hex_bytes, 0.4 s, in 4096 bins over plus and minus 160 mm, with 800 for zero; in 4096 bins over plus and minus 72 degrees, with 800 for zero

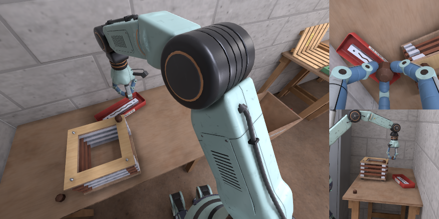R -167 445 430, -1 100 1, -56 1 -83, 24, tips 0 -19 146, 17 10 146, -18 10 146. Base. Head -13 53. Camera 681, 0 80 61, 100 0 0

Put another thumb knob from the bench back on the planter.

68BBE46807FD8084C4EFE800800800800800800800800800800800800800800
